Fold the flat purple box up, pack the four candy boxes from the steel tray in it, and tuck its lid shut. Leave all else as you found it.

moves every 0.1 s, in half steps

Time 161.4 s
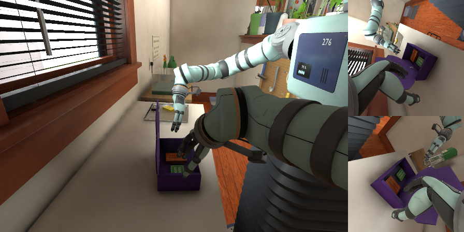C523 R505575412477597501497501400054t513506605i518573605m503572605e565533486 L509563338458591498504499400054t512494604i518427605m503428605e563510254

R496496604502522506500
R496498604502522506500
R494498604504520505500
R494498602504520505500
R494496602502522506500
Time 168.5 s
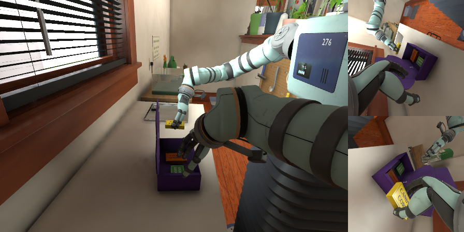C523 R505575414459591502495500400040t513512604i518564605m503565605e573536491 L509563338458591498504499400054t512494604i518427605m503428605e563510254

R509504399498480501500
R509504399498484501500
R509502405500490500500
R507498441500494500500
R505496482
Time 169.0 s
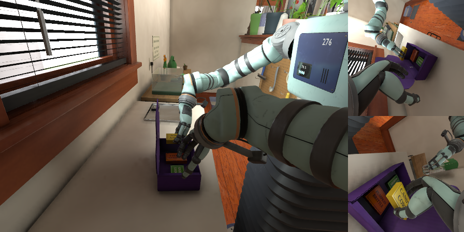C523 R506577392460591498505500400040t513512604i518564605m503565605e562541476 L509563338458591498504499400054t512494604i518427605m503428605e563510254

hold
hold
R501498502
R501502502
R501520502
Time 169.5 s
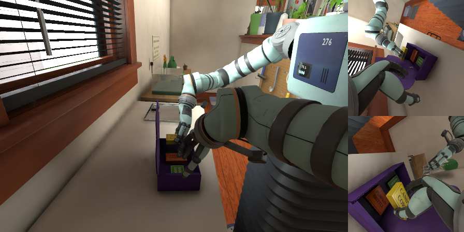C523 R506578392460591498506500400040t513512604i518564605m503565605e562541476 L509563338458591498504499400054t512494604i518427605m503428605e563510254

R501540504
R503554503
R503560503
R502548501
R502530499t501509499i499494499m500497499
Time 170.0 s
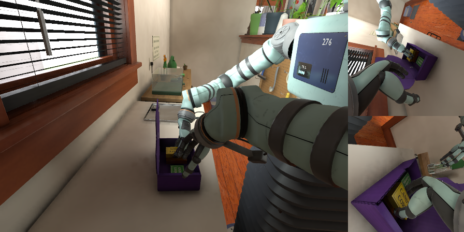C523 R506591392460591498506500400040t513512604i518564605m503565605e566547473 L509563338458591498504499400054t512494604i518427605m503428605e563510254

R502512501t500503500i500498500m500499500
R502502501t500499500i500501500m500501500
Rt500499500i500501500m500502500
Rt500498500i500502500m500502500
R502496501t500498500i500502500m500503500
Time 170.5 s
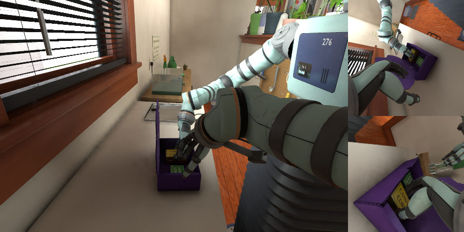C523 R506593392460591498506500400045t513509605i518566605m503567605e566548473 L509563338458591498504499400054t512494604i518427605m503428605e563510254

Rt500496500i500504500m500504500
Rt500498500i500504500
Rt500499500
hold
Rt500501500
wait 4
R501498502
hold
hold
hold
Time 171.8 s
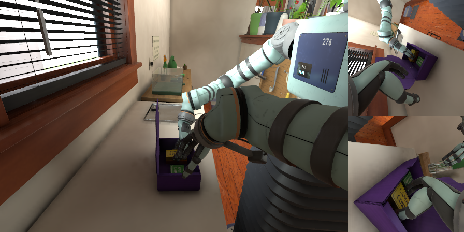C523 R506593393460591498506500400050t513508605i518570605m503571605e566548473 L509563338458591498504499400054t512494604i518427605m503428605e563510254

R502474501
R502450501498502501500e494490508
R502436501496508501500
R502432506494516500500
R501440523489524499500
